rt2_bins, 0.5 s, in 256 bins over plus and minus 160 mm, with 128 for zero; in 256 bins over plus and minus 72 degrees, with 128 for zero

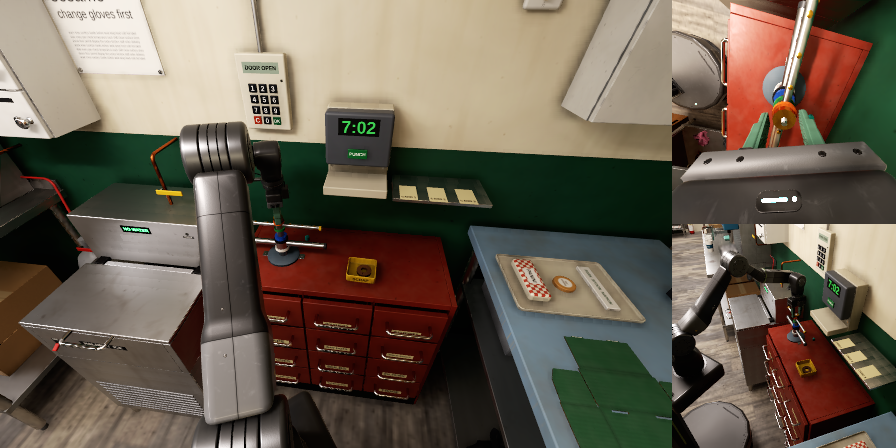R 671 -273 182, 0 0 -100, 94 -35 0, 42. Base. Camera -93 -46 756, 68 -40 -62, -51 -86 0

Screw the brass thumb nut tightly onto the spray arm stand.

0 128 128 128 128 128 233 158 128 128 128
